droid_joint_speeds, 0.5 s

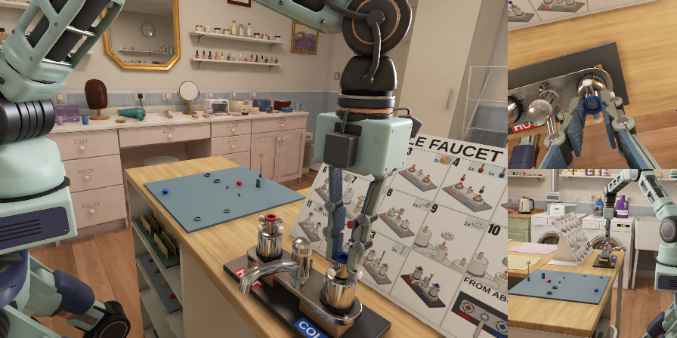R joints 46 42 -9 72 7 66 -61, 400 -475 137, 1 -2 -100, 9 -100 2, 21. Torso joints 326. Base. Camera 90 -685 362, 55 77 -31, 82 -57 3

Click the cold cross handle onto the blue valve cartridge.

[0.00, -0.05, 0.00, 0.00, -0.01, 0.04, 0.00, 0.93, -0.001, 0.000, 0.000, 0.000]
